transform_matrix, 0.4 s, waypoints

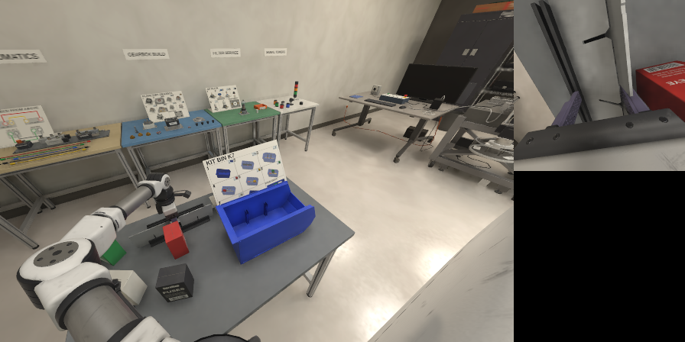R 861 52 49, -1 0 -100, -100 -7 1, 70. Base. Head -28 36. Camera 247 -41 685, 71 -38 -59, -47 -88 0
matrix: 0.065 -0.998 -0.005 0.861 -0.998 -0.065 -0.002 0.052 0.002 0.005 -1.000 0.049; gripper: 0.070
base: 0.000 0.000 0.000
head: -0.489 0.629

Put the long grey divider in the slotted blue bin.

matrix: 0.066 -0.998 -0.002 0.896 -0.998 -0.066 -0.001 0.055 0.001 0.002 -1.000 0.081
